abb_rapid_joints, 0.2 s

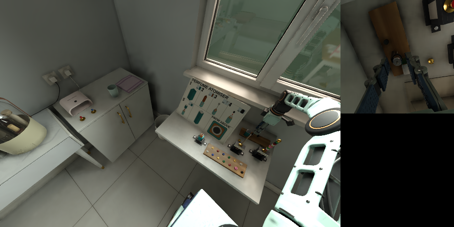R joints -1 71 18 54 -21 58 -80, 681 107 95, 0 0 -100, -99 -14 0, 36. Torso joints 388. Base. Camera -28 190 798, 43 45 -78, 72 -69 0
MoveAbsJ [-1.2,70.6,18.3,53.9,-20.5,58.2,-79.6], vmax, fine, tool0;
g_MoveTo 36.4;
Set_torso [388.3];
Set_base [0.0,0.0,0.0];

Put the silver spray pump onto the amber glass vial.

MoveAbsJ [-1.2,70.6,18.3,53.8,-20.5,58.3,-79.7], vmax, fine, tool0;
g_MoveTo 1.2;
